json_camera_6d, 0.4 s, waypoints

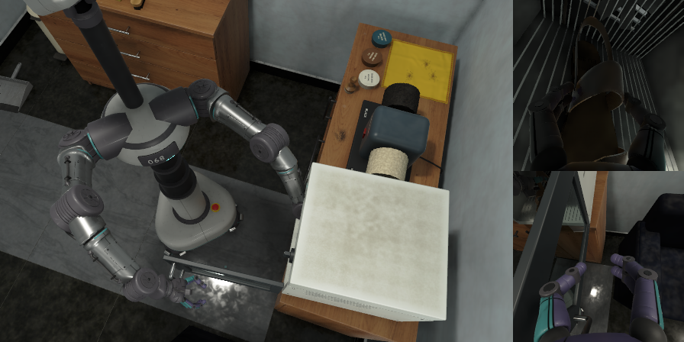R -139 313 921, 71 33 63, -9 92 -39, 26, tips 0 -19 96, 8 18 97, -8 18 97. L 266 205 1116, 75 59 29, -26 68 -69, 52, tips 0 31 96, 8 -31 97, -8 -34 97. Camera 1189, 0 -39 -92
{"right": {"position": [-0.139, 0.313, 0.921], "rotation": [0.703, -0.218, -0.677, -0.088, 0.918, -0.387], "gripper": 0.026, "thumb": [0.000, -0.019, 0.096], "index": [0.008, 0.018, 0.097], "middle": [-0.008, 0.018, 0.097]}, "left": {"position": [0.266, 0.205, 1.116], "rotation": [0.603, -0.444, -0.663, -0.257, 0.678, -0.688], "gripper": 0.052, "thumb": [0.000, 0.031, 0.096], "index": [0.008, -0.031, 0.097], "middle": [-0.008, -0.034, 0.097]}}

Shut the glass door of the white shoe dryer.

{"right": {"position": [-0.139, 0.313, 0.921], "rotation": [0.703, -0.218, -0.677, -0.088, 0.918, -0.387], "gripper": 0.026, "thumb": [0.000, -0.019, 0.096], "index": [0.008, 0.019, 0.096], "middle": [-0.008, 0.019, 0.096]}, "left": {"position": [0.193, 0.189, 1.099], "rotation": [0.520, -0.474, -0.710, -0.295, 0.681, -0.671], "gripper": 0.083, "thumb": [0.000, 0.047, 0.095], "index": [0.008, -0.048, 0.097], "middle": [-0.008, -0.049, 0.097]}}
